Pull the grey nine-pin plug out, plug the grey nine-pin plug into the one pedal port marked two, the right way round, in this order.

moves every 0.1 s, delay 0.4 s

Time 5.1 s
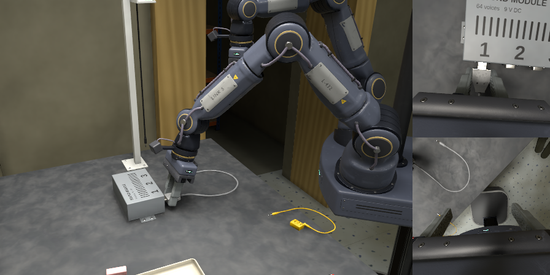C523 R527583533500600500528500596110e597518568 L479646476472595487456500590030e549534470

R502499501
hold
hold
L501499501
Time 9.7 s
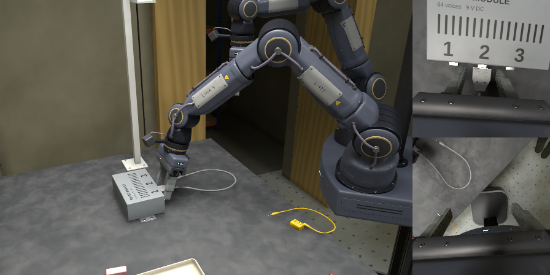C523 R527583533500600500528500596110e597518568 L471646486472595487456500590055e544539476

L506466503
R502499501 L508459503e517482490
L508462504
L508471503
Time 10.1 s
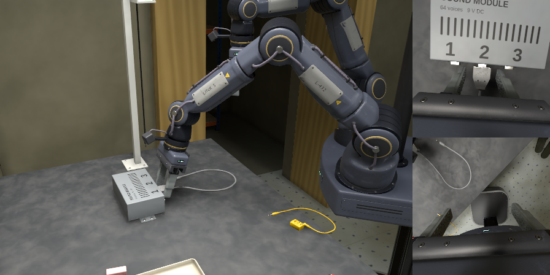C523 R527583533500600500528500596110e597518568 L472640486472595487456500590055e546536475

L505484503
L502494501
hold
hold
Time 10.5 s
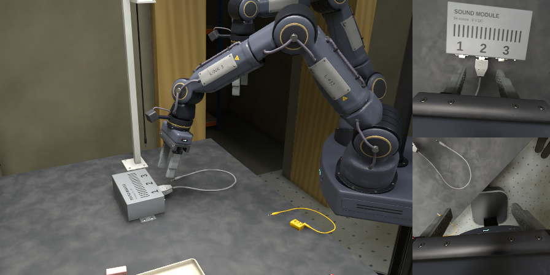C523 R527583533500600500528500596110e597518568 L474627487472595487456500590055e553529472

hold
hold
hold
hold
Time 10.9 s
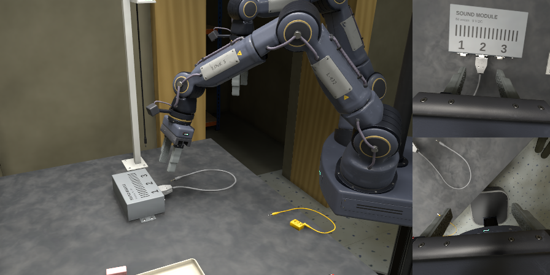C523 R527583533500600500528500596110e597518568 L475625487472595487456500590055e554529472

hold
hold
hold
hold
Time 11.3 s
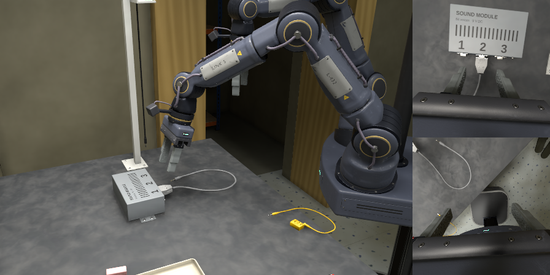C523 R527583533500600500528500596110e597518568 L475626487472595487456500590055e554529472

hold
hold
hold
hold
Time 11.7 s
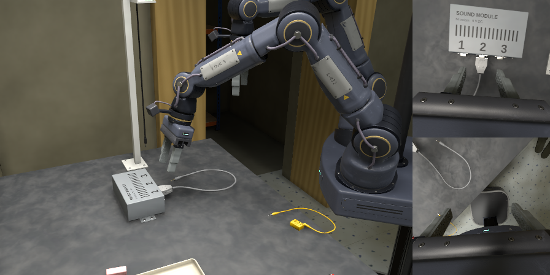C523 R527583533500600500528500596110e597518568 L475626487472595487456500590055e554529472

done
